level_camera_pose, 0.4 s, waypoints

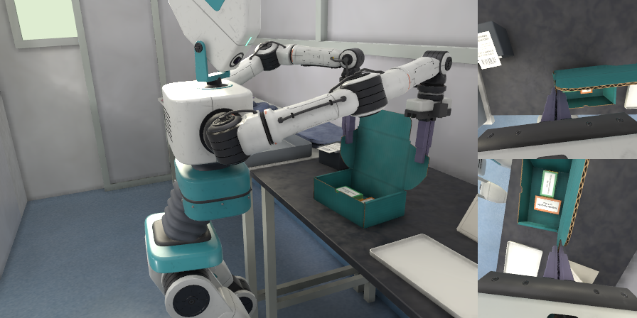R 487 386 1056, -6 100 -4, 87 7 48, 2. L 337 385 1267, -2 100 -1, 47 0 -88, 2. Base. Camera 575, -2 32 95, 100 5 0
R622597514494600496587507548002 L584596567498600499547500412002 B500500500

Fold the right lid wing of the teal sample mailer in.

R620597514495600498594505533000 L584596567497600499548500412000
